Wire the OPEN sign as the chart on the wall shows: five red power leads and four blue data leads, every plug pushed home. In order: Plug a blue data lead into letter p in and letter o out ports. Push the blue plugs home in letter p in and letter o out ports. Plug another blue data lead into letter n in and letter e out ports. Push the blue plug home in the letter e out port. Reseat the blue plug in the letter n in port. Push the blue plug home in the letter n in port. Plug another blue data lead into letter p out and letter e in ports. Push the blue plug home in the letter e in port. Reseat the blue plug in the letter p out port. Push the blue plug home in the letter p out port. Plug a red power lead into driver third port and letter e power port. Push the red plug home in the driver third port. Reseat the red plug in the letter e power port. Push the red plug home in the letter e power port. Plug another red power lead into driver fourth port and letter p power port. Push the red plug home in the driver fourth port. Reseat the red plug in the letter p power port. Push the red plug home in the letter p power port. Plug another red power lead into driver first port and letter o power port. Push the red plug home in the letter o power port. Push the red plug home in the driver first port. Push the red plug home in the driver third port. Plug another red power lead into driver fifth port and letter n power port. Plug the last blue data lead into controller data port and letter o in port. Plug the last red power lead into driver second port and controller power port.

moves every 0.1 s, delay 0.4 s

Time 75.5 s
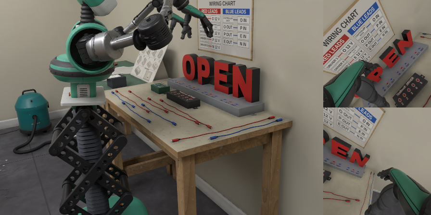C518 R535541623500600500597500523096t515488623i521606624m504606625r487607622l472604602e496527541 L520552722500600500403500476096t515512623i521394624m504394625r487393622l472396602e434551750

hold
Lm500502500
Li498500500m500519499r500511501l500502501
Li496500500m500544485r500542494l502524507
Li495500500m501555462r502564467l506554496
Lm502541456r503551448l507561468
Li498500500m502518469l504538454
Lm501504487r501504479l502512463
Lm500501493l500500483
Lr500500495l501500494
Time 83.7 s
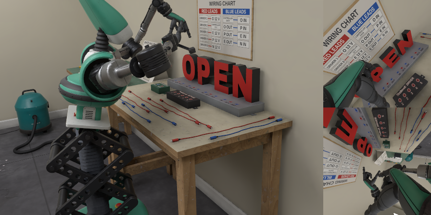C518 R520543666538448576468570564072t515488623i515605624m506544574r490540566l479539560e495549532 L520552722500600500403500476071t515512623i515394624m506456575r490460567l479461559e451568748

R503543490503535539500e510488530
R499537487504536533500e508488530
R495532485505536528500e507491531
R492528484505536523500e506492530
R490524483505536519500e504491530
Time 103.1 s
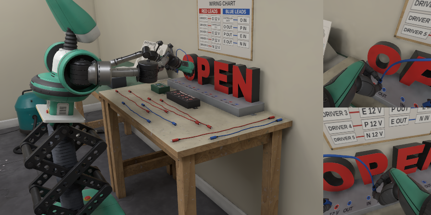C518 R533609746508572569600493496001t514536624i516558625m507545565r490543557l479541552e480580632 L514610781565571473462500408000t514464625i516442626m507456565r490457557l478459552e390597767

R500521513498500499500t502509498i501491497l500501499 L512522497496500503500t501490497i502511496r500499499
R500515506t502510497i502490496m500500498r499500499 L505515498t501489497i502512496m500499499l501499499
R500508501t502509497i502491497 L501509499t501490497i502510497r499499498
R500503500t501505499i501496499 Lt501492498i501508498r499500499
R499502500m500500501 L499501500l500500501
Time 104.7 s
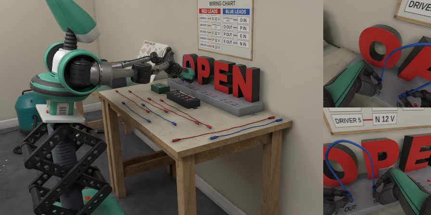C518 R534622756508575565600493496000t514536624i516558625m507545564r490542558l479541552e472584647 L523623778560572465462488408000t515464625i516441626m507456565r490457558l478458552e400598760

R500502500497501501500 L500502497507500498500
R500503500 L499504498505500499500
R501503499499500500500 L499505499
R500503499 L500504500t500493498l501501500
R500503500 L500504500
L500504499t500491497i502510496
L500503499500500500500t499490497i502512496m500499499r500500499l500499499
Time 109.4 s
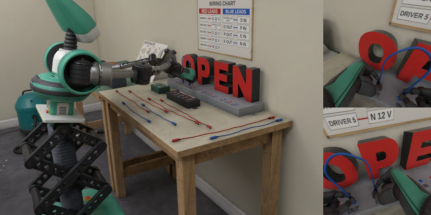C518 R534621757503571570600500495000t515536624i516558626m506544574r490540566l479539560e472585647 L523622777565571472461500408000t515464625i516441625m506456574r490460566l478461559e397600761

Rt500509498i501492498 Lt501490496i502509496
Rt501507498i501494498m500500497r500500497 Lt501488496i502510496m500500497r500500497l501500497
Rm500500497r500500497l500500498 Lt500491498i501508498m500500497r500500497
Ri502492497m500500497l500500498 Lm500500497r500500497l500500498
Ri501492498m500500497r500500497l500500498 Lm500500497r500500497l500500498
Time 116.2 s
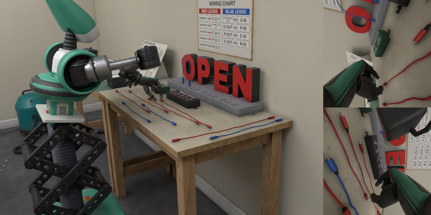C518 R487628683545574450579494562012t515528624i515566625m507544574r490540566l478539560e483563621 L446628761460574554423506436011t515472624i515435625m506456574r490460566l478461559e382580773

R500500500
L500500500
hold
hold
B500497500
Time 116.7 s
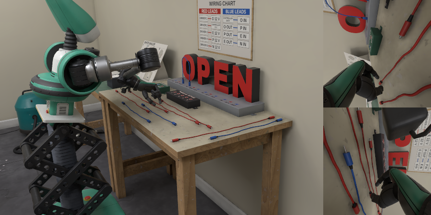C518 R486633682547571447577496563012t515528624i515566625m507544574r490540566l478539560e483565624 L444633760457570557423504437011t515472624i515435625m506456574r490460566l478461559e384580773

B499490500
B497479500
B496468500
B495459500
B494452500
B493447500
B492445500
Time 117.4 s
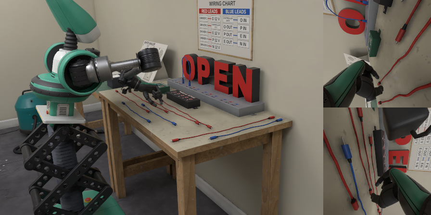C518 R488633676547570447577496563012t515528624i515566625m507544574r490540566l478539560e485566619 L446633755457571556423504437011t515472624i515435625m506456574r490460566l478461559e386581768

B492444500
B493446500
B494450500
B494457500
B495466500
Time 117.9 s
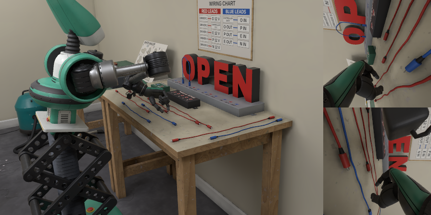C518 R498633649547571447577496563012t515528624i515566625m507544574r490540566l478539560e494566594 L456633728457571557423504437011t515472624i515435625m506456574r490460566l478461559e395581743

B497476500
B499486500
hold
hold
hold
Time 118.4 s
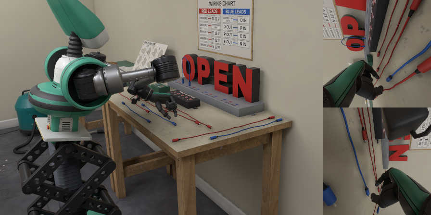C518 R506633627547571448577496563012t515528624i515566625m507544574r490540566l478539560e502566571 L464632705457570557423504437011t515472624i515435625m506456574r490460566l478461559e403581720

hold
hold
hold
hold
hold
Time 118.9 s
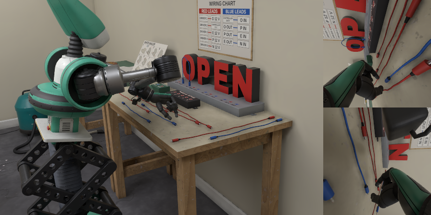C518 R507633626547571447577496563012t515528624i515566625m507544574r490540566l478539560e504566568 L465633704457571557423504437011t515472624i515435625m506456574r490460566l478461559e405581717

R500509498 L501508499
R500517496500501500500 L503516497
R501517497 L502517497
R500513499 L501513499
R499509500 L500509500
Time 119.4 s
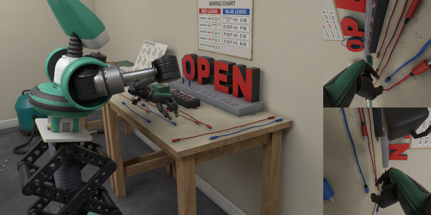C518 R507635625547571447577496563012t515528624i515566625m507544574r490540566l478539560e504566568 L465634704457571557423504437011t515472624i515435625m506456574r490460566l478461559e405581716

R499504500 L499505500
R500503500t501500501 L499503501t502500500
Rt502499501
Rt503499501 Lt503501501
Rt504499501
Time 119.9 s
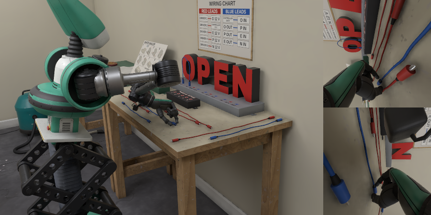C518 R507640625547571447578496563012t513529624i515566625m507544574r490540566l478539560e504570569 L466640703457570557423504437010t513471624i515435625m506456574r490460566l478461559e407584715

Rt503504500i500498500 Lt503499501i500503500
Rt504509498i501492498m500500498r500501498l500500498 Lt502495500i500505500
Rt504515496i502487497m500500497r500500497l501500497 Lt502494500i501505500
Rt504514496i502488497m500500497 Lt502494500i501507500
Rm500500497r500500497l501501497 Lt502494500i501507500
Ri501491497m500500497r500500497 Lt502494500i501508500
Rt502508498m500500497l500500498 Lt501494500i501510499
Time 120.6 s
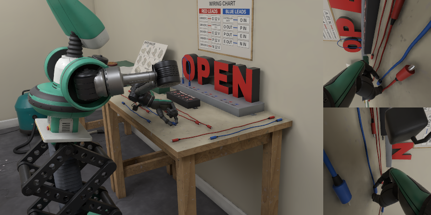C518 R507641625547571447578496563009t512531624i515564625m507544573r490540566l478539559e504570569 L466640703457570557423504437009t513470625i515436626m506456574r490460566l478461559e407584715

Rm500500497r500500497l500500498 Lt501498499i501508498
Ri501490497m500500497l500500498 Lt502493497i502512496m500500499r500500499
Lt503487495i503517493m500500497r500500497l501500497
Rt503509497i502490497m500500497r500501498l500501498 Lt503485495i504520493
Lt502486495m500500497r500500497
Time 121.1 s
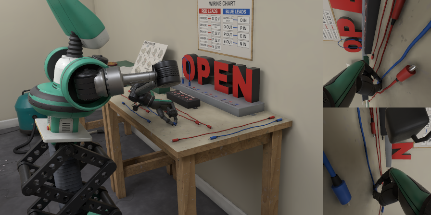C518 R507641625547571447578495563000t514537623i516560624m507544568r490540561l479540555e504570569 L466640703458570557423505437001t514464625i515439627m506456574r490460566l478461559e407584715

Lm500500497r500500497l501500498
Ri502489497m500501499r500501499l500501499 Lm500500497l501500498
Lm500500497r500500497l500500498
Lm500500497r500500497l500500498
Rt502510497r499501499
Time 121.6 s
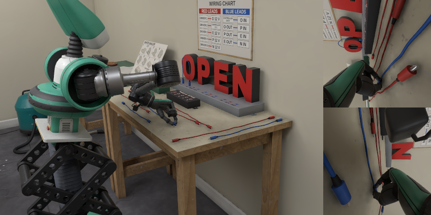C518 R507641625547571447578495563000t514537623i516560624m507544564r490541558l478541552e504570569 L466640704458570557423505437000t515462624i516441627m506456571r490460563l479461557e407584715

Lm500500497r500499497l500499498
hold
Ri502488496r500501499
R501502499 Lm500499498r499499499l500499499
R501501499
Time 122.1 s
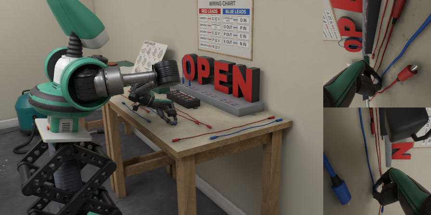C518 R507641625547571447578495563000t514537623i516559624m507545563r490542556l478542551e504570569 L466640704458570557423505437000t515462624i517440627m507456566r491460559l479461553e407584715

Rt502511496i502487495
Lt501487496r500498499l500499499
R500501499
hold
hold
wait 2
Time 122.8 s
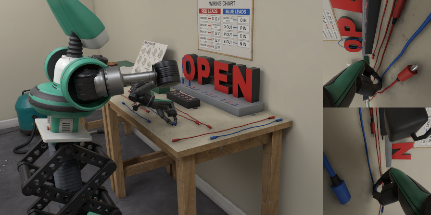C518 R507641625547571447578495563000t514537623i516559624m507545563r490543556l478542551e504570569 L466640704458570557423505437000t515462624i517441627m507455563r490457556l478458551e407584715

R501500500
hold
Rt501511497i502489496
Rt501506499i501493498
Rt500502500i500497500
Ri500497499m500500501r500500501
Rt501503499l501499501
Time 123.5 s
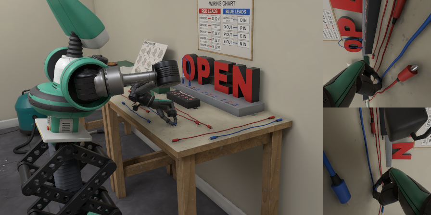C518 R507641625547571447578496563000t514537623i516559624m507545563r490543556l478542551e504570569 L466640704458570557423505437000t515462624i517441627m507455563r490457556l478458551e407584715

hold
Rt501504499i501495499m500499501r500500501
R500500500
hold
hold
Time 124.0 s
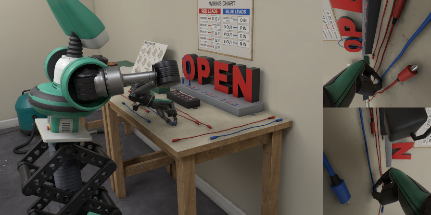C518 R507640625547571447578496563001t514536624i516559624m507545564r490543556l478542551e504570569 L466640704458570557423505437000t515462624i517441627m507455563r490457556l478458551e407584715

R501501500
hold
hold
Rt500506498i501494498
Rt500508498i501493498m499501499r500500499
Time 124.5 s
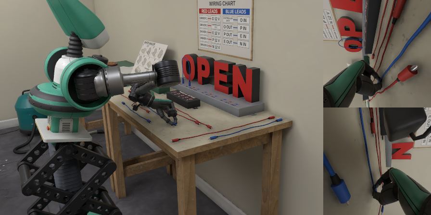C518 R507640625547571447578496563001t514536624i516559625m507544564r490543557l479541552e504570569 L466640704458570557423505437000t515462624i517441627m507455563r490457556l478458551e407584715

Ri501491497l500501499 Lt502487495i502519492
Rt501510497i501490497m500501499
Rt502511496i502489496
Rt502512496i502488496m500500499r500501499
R502497500501501500500 L500499500498500499500
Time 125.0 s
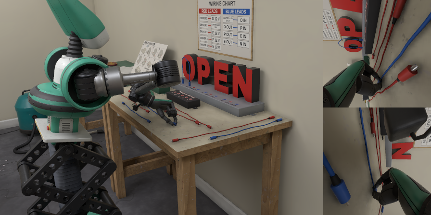C518 R507640625547571447578496563000t513536624i516559625m507544564r490543557l479541552e504570569 L466640704458570557423505437000t515462624i517441627m507455563r490457556l478458551e407584715

R505488502505502501500 L505491500496499497500
R510479505509503502500t501507498i501492497e503488486 L512481501494498494500t503488496i503516494
R516474507512505503500t501503499i501496499e503487482 L519474502491498491500t501492498i502511497
R520474510514506504500m500500501r500499501e503490480 L525473502490498489500t500494498i501509497l500500501
R523477511515507505500t501505499m500500502l500499501e503493480 L528475502490498488500t500493498m500500501r500501501
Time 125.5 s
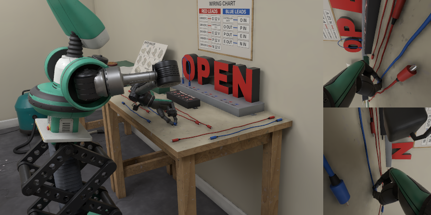C518 R507640625546571447578495562000t513537624i516559625m506545563r490543556l478542551e504570568 L466640703458571557423505437000t515463624i516441626m507455563r490457556l478458551e406584716

R524480512516507504500 L529479502489498488500t500492498m500500502l501501502
R525482512516507504500 L530482503489498488500i501508498r500501502
R525483511516507504500 L530482503490498488500e504494499
R524484511515506504500t502506498i500494498r500500501l501500501 L529484502490498488500t500491497i501510497e504494499
R523485511515506504500i500495498 L529485502489498488500t500490497i502512496r500500499
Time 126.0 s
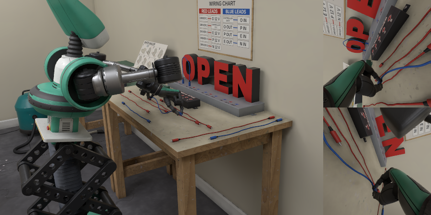C518 R516628629537584461584487552001t513536624i517559625m506545563r490543557l478542551e505565559 L478628704470585543426507433001t516465625i516442626m507455563r490457556l478458551e405580716

R523487511516507504500 L529487502489498488500t500488496i502513495m500500499r500499499l500499499
R524488511516507503500 L529488502489498488500t500487496i502514495r500499498
R524488511516506503500e500501495 L528488502490498488500t501485495i503515495m500500498
R523489511516506504500i501494499 L528488503490498488500t501484494i503516494l500500499
R522490511516507504500 L528489502489498488500
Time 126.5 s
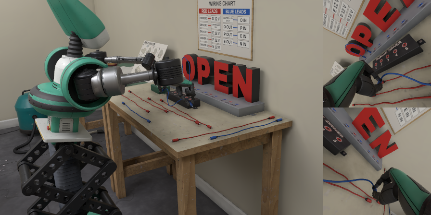C518 R529619637526595483591481536001t513536624i516559625m506545564r490542558l479541553e506565552 L495619704488597523430508429001t515464625i516442626m507455565r490458558l479459553e407577716

R522492511515507504500t502508498i501492498r499500499l500500499 L529491501489498488500i502517494
R523492512516506504500t501505499i500494498 L530492502490497488500t501485495
R523492513516506504500t502506499i501494498 L530493502490497488500
R523493513516507503500t501508498i501493498 L530493501490498487500e508502496
R523494513516507503500t502507498i501495498 L530493501490498487500
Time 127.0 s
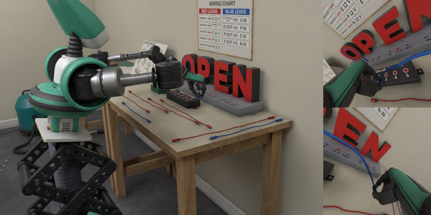C518 R541613644519598509596480518001t513536624i516559625m506545564r490542558l479541553e506567549 L511613704509600502435507424000t515464624i516442626m507455563r490457556l478458551e411579714

R524494513516507504500t501508498i501493498m500500499e500504506 L530494501490498488500
R523496514515507504500t502509497i501491497r500501499 L531496500489498488500
R523497516516507503500t502511497i502490497l500501499 L533497500489497488500
R523499516516507503500t502512496i502489496m500500499 L533499500490497488500
R522502517516506504500t502513495i502487495 L533502498490498488500
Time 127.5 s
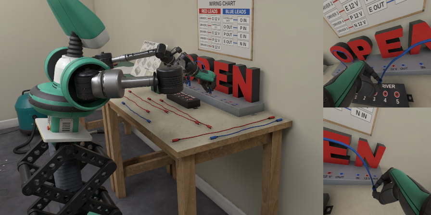C518 R554609652515592536599484500000t513536624i516559625m506545564r490542557l478541552e506571550 L529609704531594484440506420000t515464624i516443626m507455563r490457556l478458551e416580711

R520504517514506504500 L530504497491498488500
R515506515511505502500 L523507497493498490500
R508507511508504501500t503513496r500500499 L516507497495498493500
R503505507505502501500 L509505497497499496500
R502503503503501500500t503509497i501492497 L504503498t500489497i502513496
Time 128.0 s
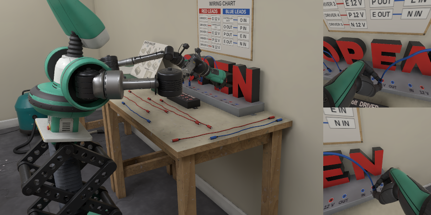C518 R567607661514579560599495484000t513537624i516558625m506545563r490543556l478542551e506576557 L548607704550580467444501417000t515464624i516443626m507455563r490457556l478458551e425585705

Rt503505499i501496499 Lt500493498i501508497
Rm500500501r500500501l501500501 L500500499t500492498m500500501r499500501l500500501
Rl501499501 Lm500500502
Rt501506498m500499502r500499502
hold
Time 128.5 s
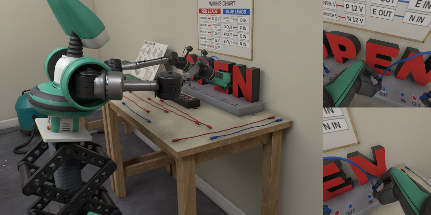C518 R572610667515571569598500478000t513537624i516558625m506545563r490543556l478542551e505580562 L556610702559571462446500416000t515464624i516443626m507455563r490457556l478458551e429588701

R499500501 L500500500499500500500
R501503507499500500500 L506504497498499501500
R503509515497500500500e496498521 L514509494496499503500
R504516520497500499500e493500528 L518517492496500504500
R504521520497500499500i500494498l500500501 L518524492496500504500t501491497i502510497r500501501l501501501
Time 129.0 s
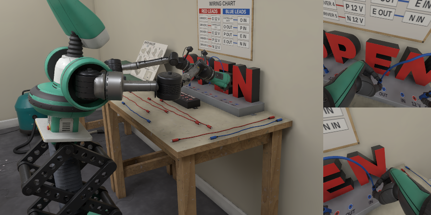C518 R572610667516571569598500478000t514537624i516559625m507544565r490542558l479541552e505580562 L556610702559571462446500416001t514464625i516442626m507455564r489457557l478458552e429588701

R502520514498500499500t501507498i501492497 L513522494497499503500t501489497i502511497l501501500
R501515506499500499500t501509498i501491497m500501499r500501499l500501500 L506516497t501488496i502513496m500500499r500500499l501500500
R500509501t501508498i501492498m500501498r500501498l500501499 L501509499t501489496i502512496l500499499
R499505501t501505499i500495499m500501499r500501499 L500505500500500500500t500492498i501509497
Ri501495498 L500502500
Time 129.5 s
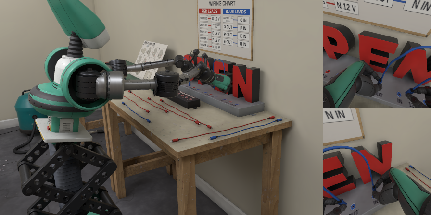C518 R574616675516573566598499478000t514537624i516559625m507544565r490542558l478541552e502581573 L563617699555571457446492416001t514464625i516442626m507455564r489457557l478459552e437588692

R500500500m500500501r500500501l501499501 Lm500500501r500500501l501501501
hold
hold
hold
hold
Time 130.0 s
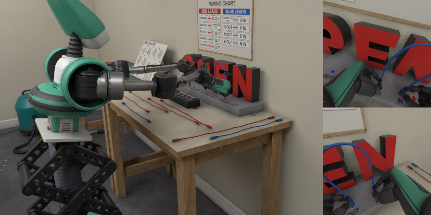C518 R575621677516574565598498478000t513537624i516559625m507545563r490543557l478542552e500583576 L565623698555572456447490416001t514464625i516442626m507455564r490458557l478458551e440589689

hold
hold
hold
hold
hold
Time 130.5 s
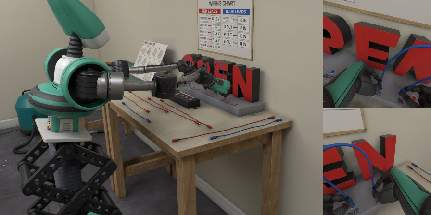C518 R575622676516574565598498478000t513536624i516558625m507545564r490543558l479541553e500583576 L565623698555572457447490416001t514464625i516442626m507455565r490458558l479459552e440589689

R500499500499500501500
R501500499498500503500 L499500500500500502500
R502501499497500505500 L498500500499500503500
R501502500498500504500 L498501499
R499503500 L499504499
R499504500 L499505500
R500503500 L500503500
L500502500
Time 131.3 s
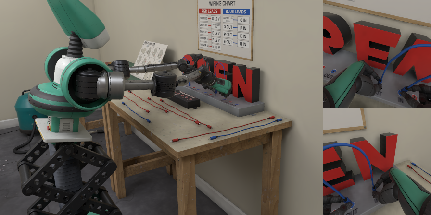C518 R575622676513576563598502479000t513536624i516558625m507545564r490543558l479541553e500582578 L564623698553573456447488416001t514464625i516442626m507455565r490458558l479459552e440588688

hold
R500501500
Lt501489496i501510497
Lt501488496i502511497m500500499r500500499l500499499
Rt501508498i501494499 Lt501486495i502513496
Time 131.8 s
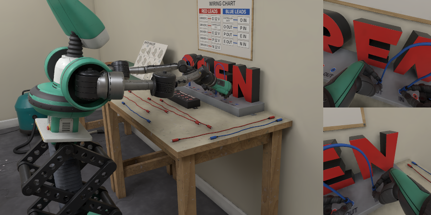C518 R575623676512577563598502478000t514536624i516558624m507545564r490543558l479541553e499583579 L564625698553573456447488416001t514464625i516442626m507455565r490458558l479459552e440589688

R500502500t501509497i501493498r500500499l500501499 L500502500t502486495i503516495
R500504500t501510496i501491497m500500499 L500504500t502484495i503517494m500500499r500499499
R500506500t501511496i501489496 L500505500
R500508500t501512496i502488496r500500499l500500499 L500506500t501485495l500500499
Rt501513496 L501506500
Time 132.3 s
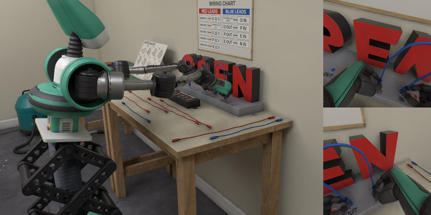C518 R575624676512577563598502478000t514537624i516559625m507545564r490543558l478541552e499583579 L564625698553573456447488416000t514463624i516442627m507455564r490458557l478458552e440589688

Rt500509497i501492497
Rt502501500i500499500l501500501 L500503500
Rm500499502r500499502l501499502
Rt501499502i499507502m500499511r500498510l501497509
hold
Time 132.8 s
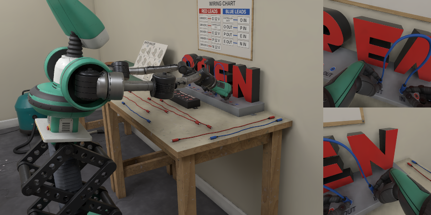C518 R575626676512577563598502478000t514543622i517553623m507545563r490543556l478542551e499584579 L564626698553572456447488416000t515463625i517442627m507455563r490457556l478458551e440590688

Rt501501501
Rt501500500i500497500l500500501
Rt502506497i502490497m500500498r500500498l500501498
Rt502511496i502485495m500500497r500500497l501500497
Rm500500497l501500497
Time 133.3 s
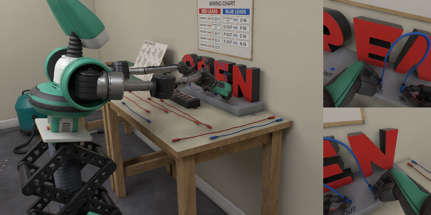C518 R575626676512577563598502478000t514543624i516559625m507544573r490540565l479538559e499584579 L564626698553572456447488416000t515463625i517442627m507455563r490457556l478458551e440590688

Rt501504499i500495499m500500497r500500497l501500497
Rt502503499i501496499m500500497r500500497
Rt501498501i500502501m499500504r500500503l500500503
Rt502503499i501496499m500500503r500500503l500500503 L501504500
Rt501504498m500500501r500500501l500501501
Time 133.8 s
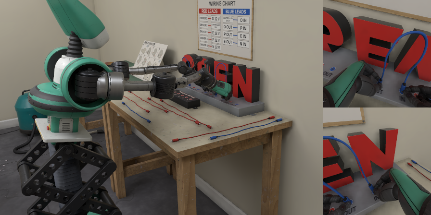C518 R575626676512577563598502478000t514545623i516555624m507544571r490541563l479539557e499584579 L564626698553572456447488416000t515463625i517442627m507455563r490457556l478458551e440590688

Rt501506498i500494498m500500497r500501498l500501498 L500505500
Rt501505499m500500497r500500497
Ri501495498m500500497r500500497l500500498
Rt501505498i501494498m500500497r500500497l500500498
Rt501507498i501493498m500500497l500500498
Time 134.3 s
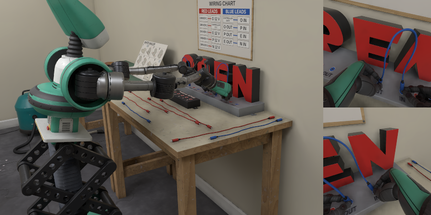C518 R575626676512577563598502478000t515544623i517556625m506544572r490540564l479539558e499584579 L564626698553572456447488416000t515463625i517442626m507455563r490457556l478458551e441590687

Rt501508497i501492497m500500497r500501498l500501498
Rt502509497i502491497m500500497r499501498
Rt502510496i502489496l500501498
Rt501507498i501493498m500500497r500501497l500501498
Rt501504498i500495498m500500499r500500499l500500499 L500503500t501492497i501508497
